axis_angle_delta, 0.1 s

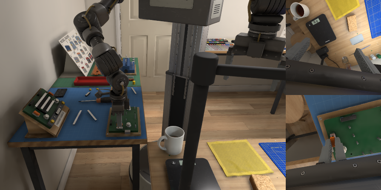R 453 -33 57, 0 0 -100, -78 -63 0, 10. L 398 412 363, 0 0 -100, 0 100 0, 110. Camera 998 479 590, -72 -51 -47, -59 81 2

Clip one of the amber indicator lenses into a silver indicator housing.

right position: 0.0 0.0 -0.5; gripper: 0.0
left position: 0.0 0.0 0.0
